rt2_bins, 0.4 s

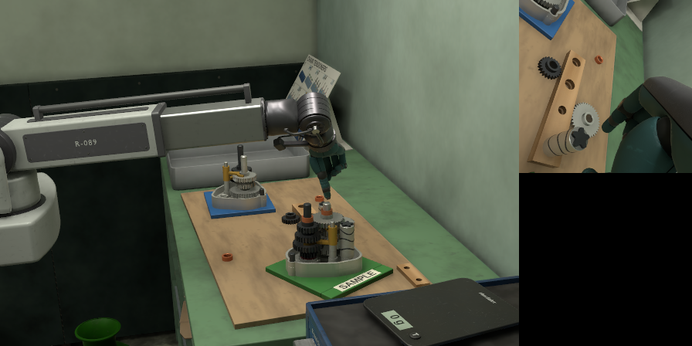R 750 -61 145, 17 -7 -98, 30 95 -2, 24, tips 15 18 122, 15 77 123, 7 36 87, -9 31 78, -18 32 70. Base. Camera 305 -1556 695, 18 93 -31, 98 -20 -4

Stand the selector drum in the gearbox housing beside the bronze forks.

0 127 141 116 125 133 99 189 128 128 128 128 128 128 128 128 128 128 128 128 128 128 128 128 128 128
